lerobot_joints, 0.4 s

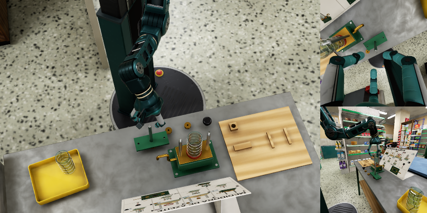R joints 81 18 93 34 -89 127, 205 -417 233, 0 1 -100, -93 37 0, 53, tips 0 -34 152, 30 17 152, -30 17 152. Torso joints 841. Base. Camera 599 -1050 1668, -23 42 -88, 90 42 -4
{"j1.pos": 81.4, "j2.pos": 18.2, "j3.pos": 93.0, "j4.pos": 33.8, "j5.pos": -88.7, "j6.pos": 126.6, "grip.pos": 36, "thumb_x.pos": 0.0, "thumb_y.pos": -34.4, "thumb_z.pos": 152.5, "index_x.pos": 30.3, "index_y.pos": 17.5, "index_z.pos": 152.4, "middle_x.pos": -30.1, "middle_y.pos": 17.4, "middle_z.pos": 152.4, "t1.pos": 841.3, "forward.pos": 0.0, "left.pos": 0.0, "turn_left.pos": 0.0}

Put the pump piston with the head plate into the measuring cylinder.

{"j1.pos": 82.4, "j2.pos": 16.3, "j3.pos": 86.2, "j4.pos": 33.8, "j5.pos": -80.9, "j6.pos": 122.0, "grip.pos": 29, "thumb_x.pos": 0.0, "thumb_y.pos": -29.8, "thumb_z.pos": 152.0, "index_x.pos": 24.6, "index_y.pos": 14.3, "index_z.pos": 151.4, "middle_x.pos": -24.5, "middle_y.pos": 14.2, "middle_z.pos": 151.4, "t1.pos": 841.4, "forward.pos": 0.0, "left.pos": 0.0, "turn_left.pos": 0.0}
